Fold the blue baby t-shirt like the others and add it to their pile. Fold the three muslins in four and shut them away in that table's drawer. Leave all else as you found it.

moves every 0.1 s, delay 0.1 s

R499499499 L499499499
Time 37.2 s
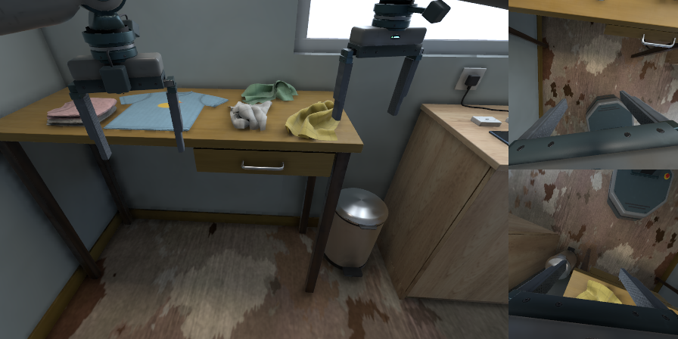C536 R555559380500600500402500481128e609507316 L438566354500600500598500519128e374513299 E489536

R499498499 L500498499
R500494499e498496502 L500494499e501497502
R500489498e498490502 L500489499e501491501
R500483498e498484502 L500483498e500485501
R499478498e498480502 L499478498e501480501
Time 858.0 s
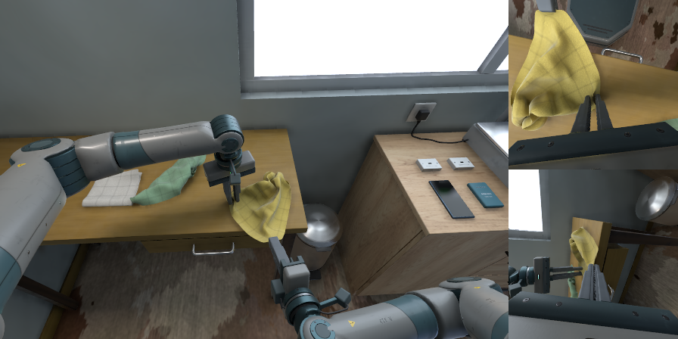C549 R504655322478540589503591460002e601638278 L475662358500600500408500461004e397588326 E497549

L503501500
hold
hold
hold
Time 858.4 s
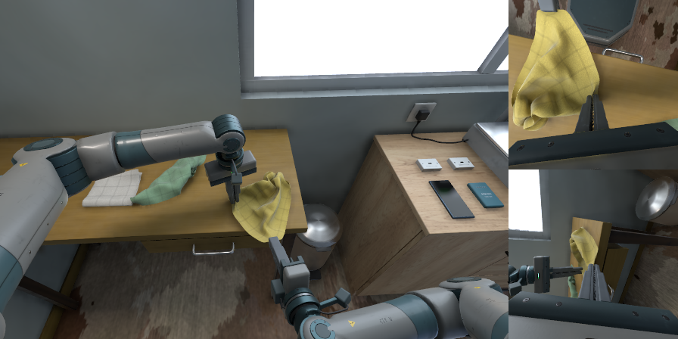C549 R504655322478540589503591460002e601638278 L476662358499600500408499461004e398588326 E497549

hold
R500499502498500500500e499497508 L499500499500498499500
R499499506496501499500e497496511 L498498499500497499500
R499499511494502499500e494495515 L496495500499494499500
R499498514493502498500 L494492500499493499500
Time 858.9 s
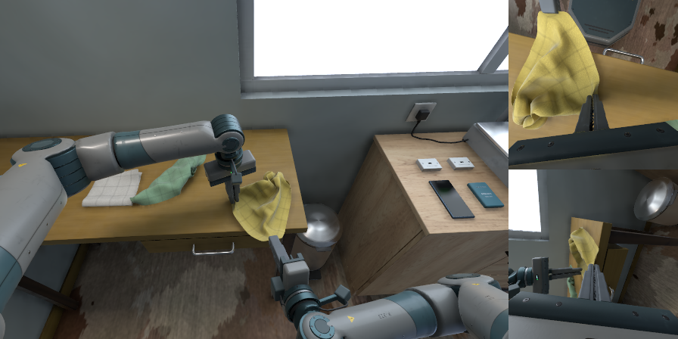C549 R504655323479542588503590457002e600637279 L476662358500600500409500459003e397588326 E497549

R499497516491503498500 L492489500500491499500
R498495518489503497500 L492487500500489499500
R498493521488503497500 L492485500500488499500
R498492522487504497500 L492484501500487499500
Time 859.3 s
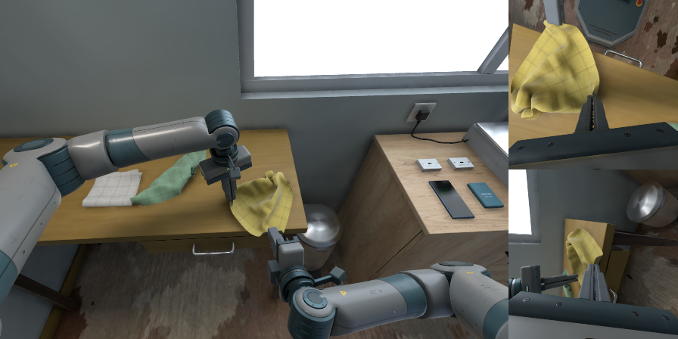C549 R504655329483552584504585447002e597636285 L473659358501600500414501449003e395588325 E497549

R499491523487504497500 L493483501500486499500
R499490522486504497500 L494482501500486498500
R499489521486503497500 L495481501500486498500
R499488521486501499500 L496481501499486498500
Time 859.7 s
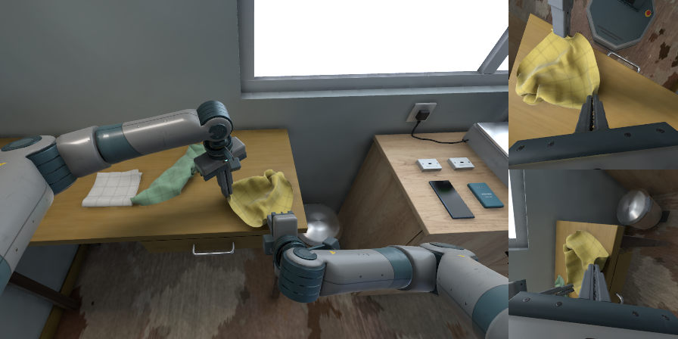C549 R503652337489565575504575434002e592633294 L471653359503600500424502436003e392586324 E497549

R502486520486499501500 L497480501499486499500
R504482520486498503500 L498480501499486499500
R507478520487497504500 L498479501499486499500
R509476520487497505500 L498478501499486498500
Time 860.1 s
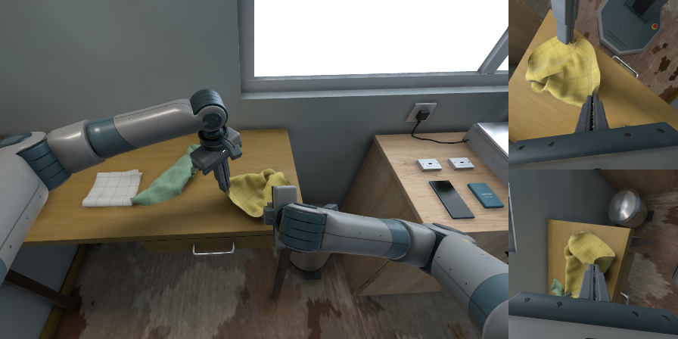C549 R504647344487577563504563423002e591627302 L470646359505600500435503424003e390584324 E497549

R511474519487496505500 L498478501499486498500
R511471518487496505500 L498477501500487498500
R512469516486496505500 L499476501499487499500
R511468515486497505500 L499475501499486499500e498487503
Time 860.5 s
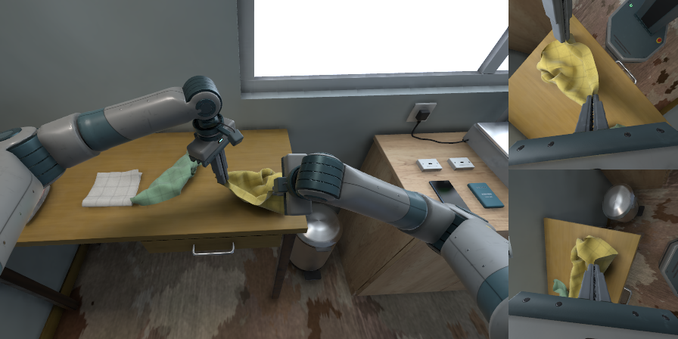C549 R508638351481585549504551414002e596619307 L470639360507600500449504414003e389581324 E497549

R510468514487497505500 L500473501499486499500
R509467513488497506500 L500471501499486498500
R508466512489498507500e513471513 L500469501499486498500
R507464511490498507500e517463514 L500468500499486498500
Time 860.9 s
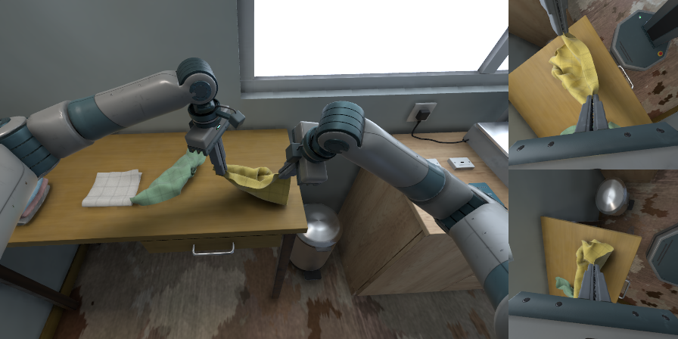C549 R511627356473590535505537407002e600609312 L469630361509600500464503407003e388577325 E497549

R508462511490498507500e514462514 L500465501499486498500
R508460511490498507500 L501464501498486498500
R507458510489498507500 L501462501498487498500
R507457509489498507500 L501461501498487499500
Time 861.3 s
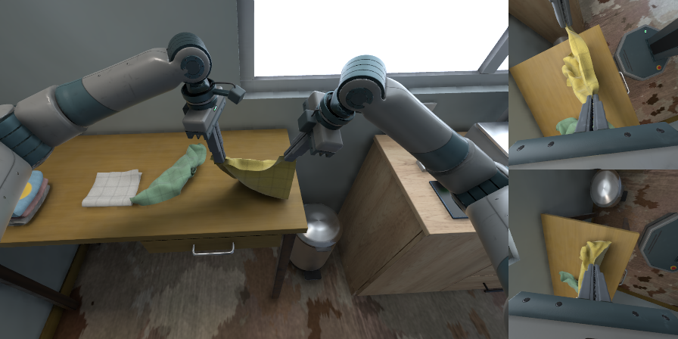C549 R514615360465591523504526403002e605597317 L470618361511599500480502402003e387571326 E497549

R506457508490498507500e506468511 L501461500499487499500e500469504
R506459507491499506500e507466510 L501462500499488499500e499464504
R505463505492499506500 L501465500499489499500
R504467503493499505500 L501468500499491498500
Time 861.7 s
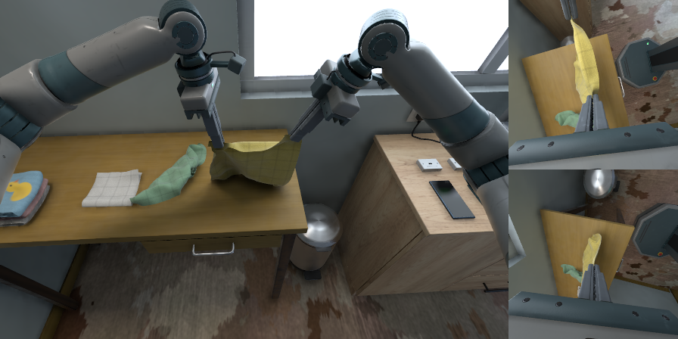C549 R516601363458590511504514401002e606587320 L470605362512599500495501400003e387562327 E497549

R503472503494499504500 L501474500499492499500
R502478502496499503500 L501479500499494499500
R501486501 L500486499
R501493499499500501500
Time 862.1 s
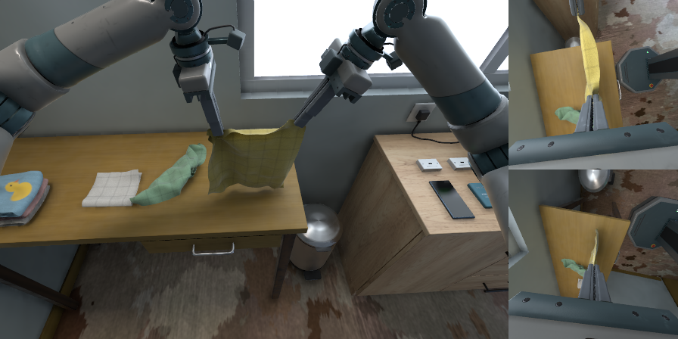C549 R517592365453588505505508400002e606581323 L471597362513599500504500400003e388556328 E497549

hold
hold
hold
hold
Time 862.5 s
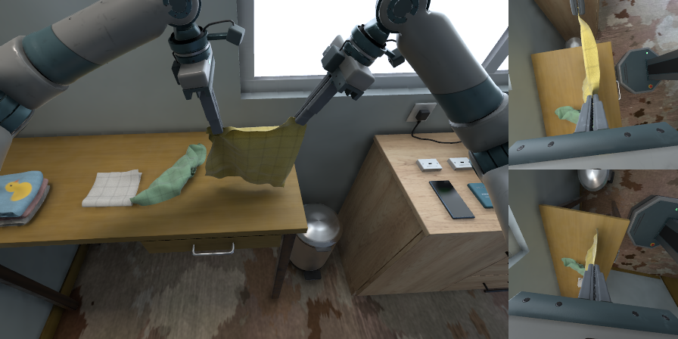C549 R518591365453588504505508400002e606581323 L471596362514599500505500400003e388555328 E497549

hold
R499499499
L499500499
hold
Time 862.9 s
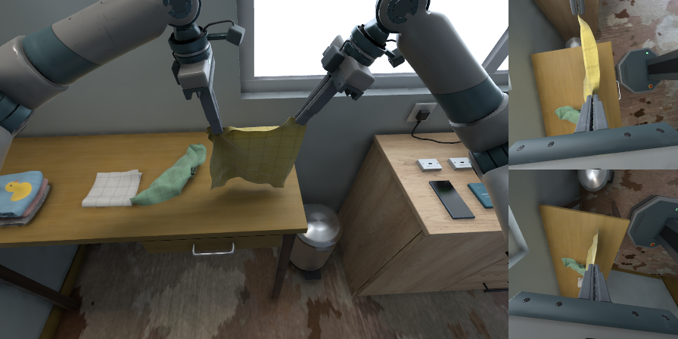C549 R517591365453588504505508400002e606581323 L471596362514599500505500400003e388555328 E497549

hold
hold
hold
L500499499
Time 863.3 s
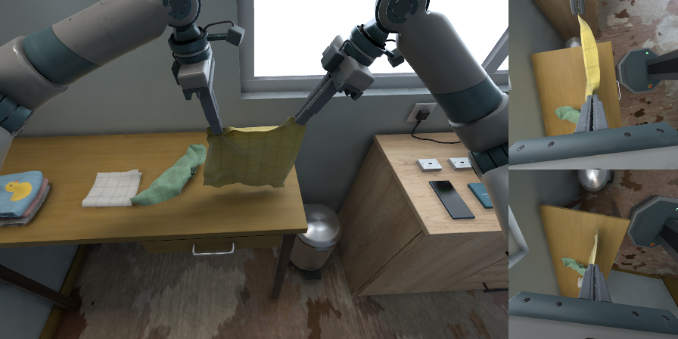C549 R517591365453588504505508400002e606581323 L470596362514599500505500400003e388555328 E497549

hold
hold
hold
hold
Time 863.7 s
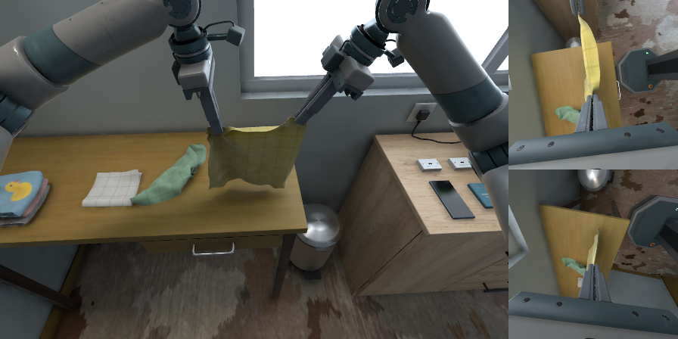C549 R517591365453588504505508400002e606581323 L470596362514599500505500400003e388555328 E497549

hold
hold
hold
hold
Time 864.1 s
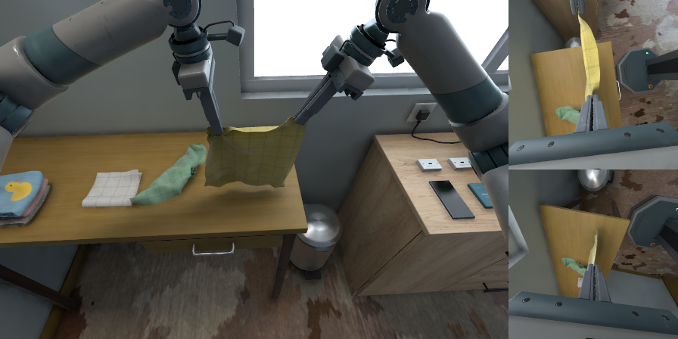C549 R517591365453588504505508400002e606581323 L470596362514599500505500400003e388555328 E497549

hold
hold
hold
hold
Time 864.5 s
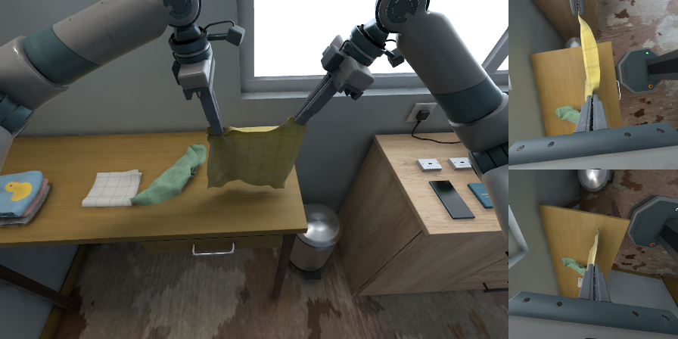C549 R517591365453588504505508400002e606581323 L471596362514599500505500400003e388555328 E497549

hold
hold
hold
R502499495500500499500e504496499 L500499495501501500500
